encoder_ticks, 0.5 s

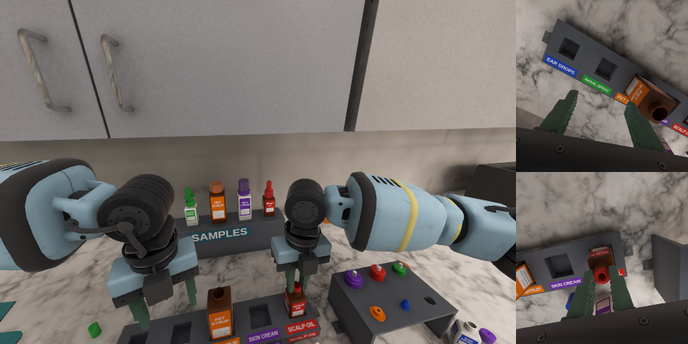R joints 125 27 -93 101 99 -90 63, 475 -87 105, 0 0 -100, 21 -98 0, 20. L joints 140 41 -101 121 -72 86 -74, 401 156 143, 1 0 -100, 47 -88 0, 64. Torso joints 423. Base. Camera 198 0 472, 94 0 -34, 0 -100 0
3470,2351,992,3202,3176,1025,2760,20,3640,2517,901,3429,1232,3022,1203,64,423,0,0,2048

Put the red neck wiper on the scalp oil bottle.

3453,2351,982,3203,3160,1037,2760,0,3640,2516,901,3425,1233,3023,1200,64,422,0,0,2048
